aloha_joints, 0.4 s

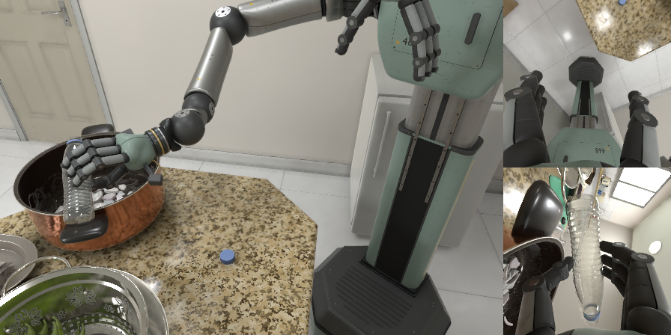R joints 73 49 -101 83 22 -43 65, 826 -340 200, 98 -16 -13, 18 33 93, 38, tips 0 -28 144, 23 26 146, 0 28 146, -23 28 146. L joints 148 13 -107 105 -72 53 -88, 411 11 411, 0 0 -100, 0 -100 0, 126, tips 0 76 145, 23 -74 147, 0 -74 147, -23 -74 147. Torso joints 819. Camera 960 270 610, -56 -58 -59, -71 70 -2
[2.576, 0.225, -1.872, 1.830, -1.248, 0.928, -1.534, 1.00, 0.000, 0.076, 0.145, 0.023, -0.074, 0.147, 0.000, -0.074, 0.147, -0.023, -0.074, 0.147, 1.276, 0.852, -1.755, 1.457, 0.390, -0.757, 1.127, 0.30, 0.000, -0.028, 0.144, 0.023, 0.026, 0.146, 0.000, 0.028, 0.146, -0.023, 0.028, 0.146, 0.819]

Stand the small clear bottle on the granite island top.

[2.575, 0.226, -1.872, 1.832, -1.247, 0.926, -1.532, 1.00, 0.000, 0.076, 0.145, 0.023, -0.074, 0.147, 0.000, -0.074, 0.147, -0.023, -0.074, 0.147, 1.280, 0.846, -1.776, 1.452, 0.429, -0.753, 1.165, 0.19, 0.000, -0.014, 0.140, 0.023, 0.020, 0.145, 0.000, 0.020, 0.145, -0.023, 0.020, 0.145, 0.820]
